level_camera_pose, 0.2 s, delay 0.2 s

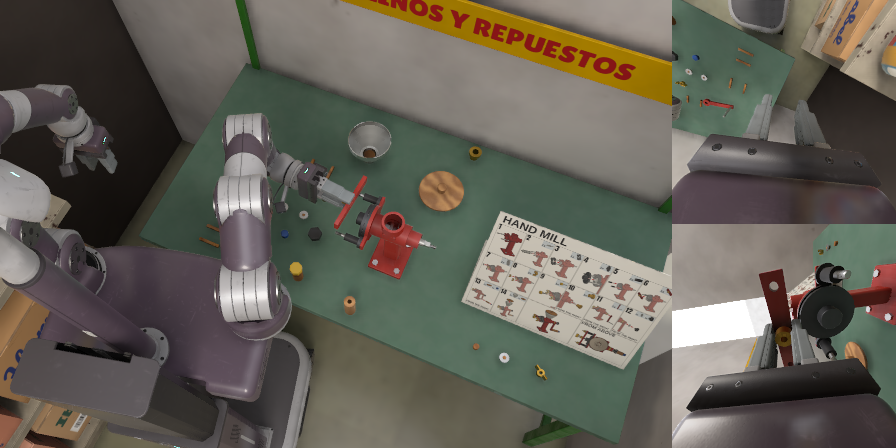R -25 1285 631, 87 3 -48, -5 100 -2, 24. L -548 1133 655, 0 100 0, -98 0 18, 34. Base. Camera 1515, -4 91 41, 100 4 0
R494821408587503452495600498024 L363783414500600500402500518034 B500500500

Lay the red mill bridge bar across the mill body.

R486837411592500460500600501000
